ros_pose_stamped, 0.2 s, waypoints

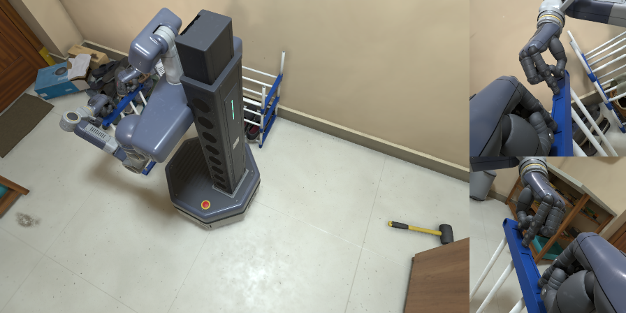R 460 -49 587, 15 42 -89, 48 76 44, 0, tips 22 44 81, 17 48 124, 6 43 75, -10 40 66, -23 38 60. L 461 44 586, 0 -45 -90, -20 88 -44, 0, tips 21 -44 80, 17 -48 125, 6 -44 74, -10 -40 66, -23 -39 60. Base. Camera -480 473 1586, 27 -40 -88, -88 -47 -5
right_pose: {position: {x: 0.4600, y: -0.0487, z: 0.5873}, orientation: {x: 0.258, y: 0.938, z: 0.230, w: 0.018}}
right_gripper: {position: 0.0000}
right_thumb: {thumb_x: 0.0215, thumb_y: 0.0442, thumb_z: 0.0807}
right_index: {index_x: 0.0172, index_y: 0.0477, index_z: 0.1245}
right_middle: {middle_x: 0.0060, middle_y: 0.0432, middle_z: 0.0746}
right_ring: {ring_x: -0.0100, ring_y: 0.0403, ring_z: 0.0661}
right_little: {little_x: -0.0226, little_y: 0.0384, little_z: 0.0601}
left_pose: {position: {x: 0.4609, y: 0.0437, z: 0.5864}, orientation: {x: 0.096, y: -0.969, z: 0.228, w: 0.022}}
left_gripper: {position: 0.0000}
left_thumb: {thumb_x: 0.0210, thumb_y: -0.0441, thumb_z: 0.0804}
left_index: {index_x: 0.0171, index_y: -0.0482, index_z: 0.1246}
left_middle: {middle_x: 0.0061, middle_y: -0.0436, middle_z: 0.0743}
left_ring: {ring_x: -0.0103, ring_y: -0.0398, ring_z: 0.0665}
left_little: {little_x: -0.0226, little_y: -0.0386, little_z: 0.0597}
base: {forward: 0.0000, left: 0.0000, turn_left: 0.000}

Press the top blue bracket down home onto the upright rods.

right_pose: {position: {x: 0.4594, y: -0.0490, z: 0.5846}, orientation: {x: 0.259, y: 0.938, z: 0.230, w: 0.018}}
right_thumb: {thumb_x: 0.0222, thumb_y: 0.0443, thumb_z: 0.0810}
right_index: {index_x: 0.0169, index_y: 0.0474, index_z: 0.1248}
right_ring: {ring_x: -0.0101, ring_y: 0.0402, ring_z: 0.0660}
right_little: {little_x: -0.0225, little_y: 0.0383, little_z: 0.0606}
left_pose: {position: {x: 0.4612, y: 0.0439, z: 0.5838}, orientation: {x: 0.096, y: -0.969, z: 0.227, w: 0.022}}
left_thumb: {thumb_x: 0.0211, thumb_y: -0.0444, thumb_z: 0.0799}
left_index: {index_x: 0.0176, index_y: -0.0474, index_z: 0.1244}
left_middle: {middle_x: 0.0061, middle_y: -0.0432, middle_z: 0.0750}
left_ring: {ring_x: -0.0103, ring_y: -0.0398, ring_z: 0.0663}
left_little: {little_x: -0.0217, little_y: -0.0379, little_z: 0.0603}
base: {forward: 0.0002, left: -0.0002, turn_left: 0.000}
